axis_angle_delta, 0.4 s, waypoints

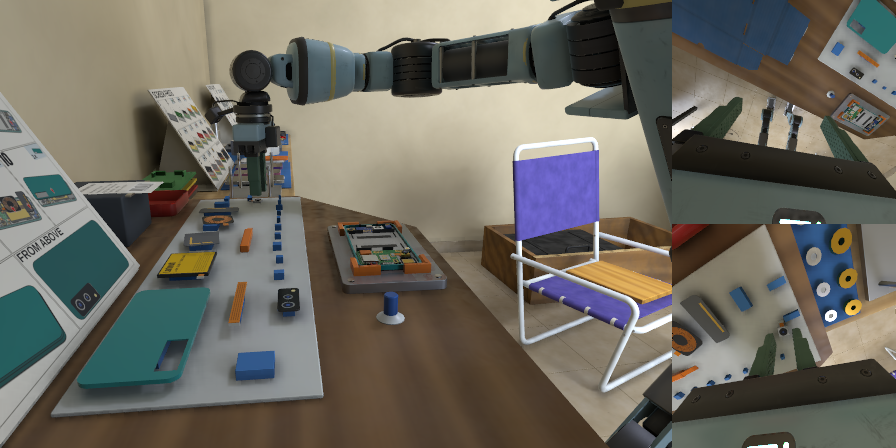R 502 -610 29, -1 1 -100, -46 -89 0, 24. L 500 73 284, 0 0 -100, 0 -100 0, 110. Base. Camera 669 261 226, -33 -90 -30, -94 35 -1

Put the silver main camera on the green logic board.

right position: 0.1 0.1 -1.5; rotation: -0.95 -0.28 0.11 0.2
left position: 0.0 0.0 0.0
base: 0.0 0.0 0.0
